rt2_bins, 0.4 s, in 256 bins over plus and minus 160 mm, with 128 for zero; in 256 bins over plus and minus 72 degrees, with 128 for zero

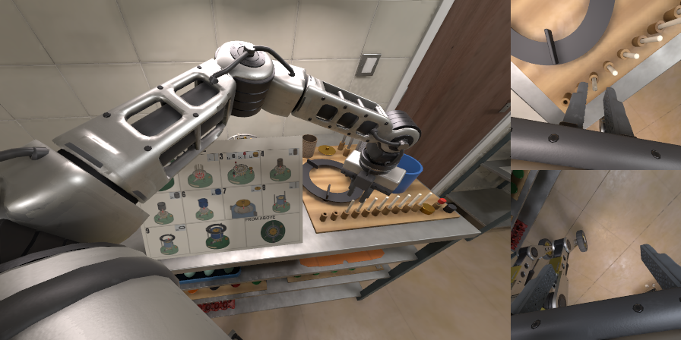R 250 -379 213, 0 0 -100, 0 -100 0, 110. L 522 -21 120, 16 -4 -99, -21 -98 0, 22. Base. Head 33 41. Camera 111 46 479, 63 41 -66, 54 -84 0

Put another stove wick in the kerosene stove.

0 128 128 128 128 128 128 0 128 129 111 127 127 127 204 128 128 128 128 128
